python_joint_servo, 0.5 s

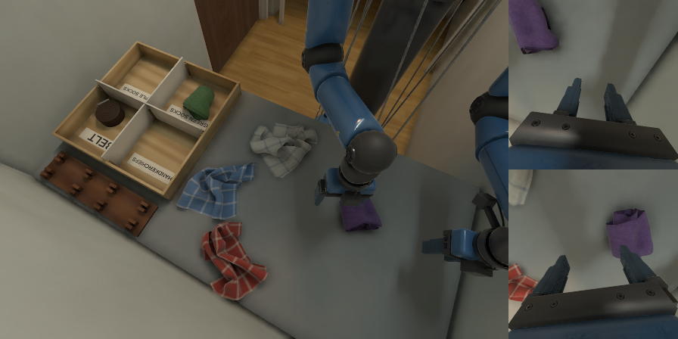R joints -28 6 107 -2 -107 9, 438 -33 108, 10 2 -99, -32 95 -1, 86. L joints 2 9 104 6 -113 4, 477 208 116, 0 -10 -99, -6 99 -10, 41. Torso joints 696. Base. Camera 660 -139 731, -33 -17 -93, -36 93 -4
right.servo_j([-0.488, 0.098, 1.868, -0.030, -1.864, 0.150])
right.gripper.move(0.086)
left.servo_j([0.039, 0.151, 1.824, 0.113, -1.978, 0.069])
left.gripper.move(0.041)
torso.move(0.696)
base.move(0.000, 0.000, 0.000)

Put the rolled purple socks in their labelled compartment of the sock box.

right.servo_j([-0.613, 0.171, 1.692, -0.013, -1.829, 0.161])
right.gripper.move(0.093)
